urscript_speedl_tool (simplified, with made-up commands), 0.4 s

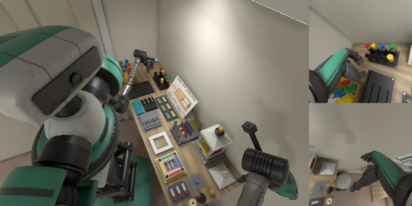R 326 509 105, 0 100 0, 100 0 -3, 96, tips 15 -12 123, 21 106 124, 4 106 125, -13 107 122, -28 104 102. L -31 738 905, 0 100 0, -37 0 -93, 27, tips 15 -26 124, 24 -68 126, 6 -68 125, -10 -40 66, -21 -39 60. Base. Camera 894, 1 78 62, 100 -1 0

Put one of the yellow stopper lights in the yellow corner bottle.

right: speedl(in_tool([0.000, 0.000, 0.000, 0.00, 0.00, 0.00]), a=5)
right: rq_move(0)
right: set_thumb([0.000, 0.000, 0.000])
right: set_index([0.000, 0.000, 0.000])
right: set_middle([0.000, 0.000, 0.000])
right: set_ring([0.000, 0.000, 0.000])
right: set_little([0.000, 0.000, 0.000])
left: speedl(in_tool([0.205, 0.002, 0.055, 0.00, 0.00, 0.00]), a=5)
left: rq_move(183)
left: set_thumb([0.000, 0.000, 0.000])
left: set_index([0.000, 0.000, 0.000])
left: set_middle([0.000, 0.000, 0.000])
left: set_ring([0.000, 0.000, 0.000])
left: set_little([0.000, 0.000, 0.000])
set_base([0.000, 0.000, 0.000])
